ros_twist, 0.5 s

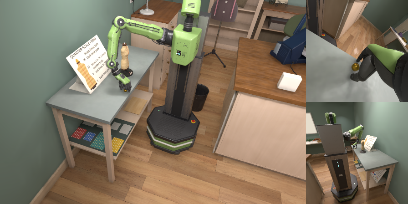R 407 -318 796, 2 0 -100, -1 100 0, 30, tips 15 16 124, 15 78 125, 6 43 74, -10 40 66. Base. Camera 1602 342 1811, -73 -26 -64, -39 92 6

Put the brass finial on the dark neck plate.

twist: {linear: {x: 0.000, y: 0.000, z: 0.000}, angular: {x: 0.00, y: 0.00, z: 0.00}}
gripper: {position: 0.019}
thumb: {thumb_x: 0.000, thumb_y: 0.014, thumb_z: 0.000}
index: {index_x: 0.000, index_y: -0.018, index_z: 0.000}
middle: {middle_x: 0.000, middle_y: 0.000, middle_z: 0.000}
ring: {ring_x: 0.000, ring_y: 0.000, ring_z: 0.000}
cmd_vel: {linear: {x: 0.000, y: 0.000}, angular: {z: 0.000}}
